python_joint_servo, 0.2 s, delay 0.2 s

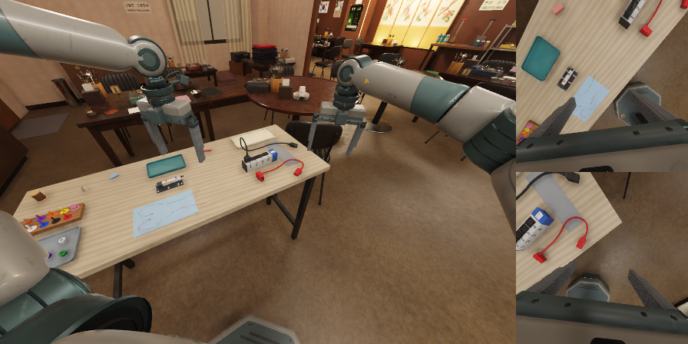R joints 98 16 -89 68 -84 96 -127, 719 -80 181, 0 0 -100, 0 -100 0, 128. L joints -27 128 29 116 119 -73 40, 492 380 228, 0 0 -100, 0 -100 0, 128. Torso joints 623. Camera 136 25 554, 71 21 -68, 28 -96 0
right.servo_j([1.719, 0.281, -1.546, 1.191, -1.465, 1.683, -2.224])
right.gripper.move(0.128)
left.servo_j([-0.466, 2.232, 0.506, 2.031, 2.081, -1.274, 0.702])
left.gripper.move(0.128)
torso.move(0.623)

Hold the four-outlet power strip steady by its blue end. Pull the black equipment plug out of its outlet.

right.servo_j([1.719, 0.281, -1.545, 1.192, -1.465, 1.684, -2.223])
left.servo_j([-0.464, 2.232, 0.506, 2.031, 2.082, -1.276, 0.702])
torso.move(0.582)
